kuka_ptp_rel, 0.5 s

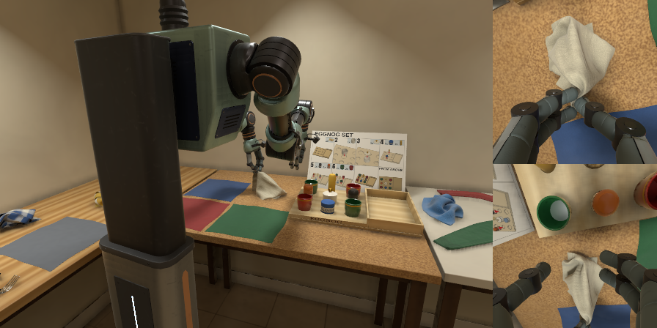R joints 42 -11 68 -4 -105 -172, 633 -133 168, 9 8 -99, -100 5 -8, 55, tips 0 -36 145, 12 36 146, -12 36 147. L joints 42 -15 57 -1 -93 -7, 638 61 119, 9 -19 -98, -96 26 -14, 0, tips 0 8 146, 12 -5 148, -12 -5 146. Torso joints 786. Base. Camera -524 -468 510, 86 43 -28, 44 -90 -2

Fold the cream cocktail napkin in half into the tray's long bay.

R: PTP_REL {A1 0.62, A2 -1.44, A3 -2.09, A4 -1.81, A5 0.51, A6 0.16}
L: PTP_REL {A1 -1.76, A2 0.72, A3 0.85, A4 -3.83, A5 1.07, A6 7.31}
L: GRIP(0.5)
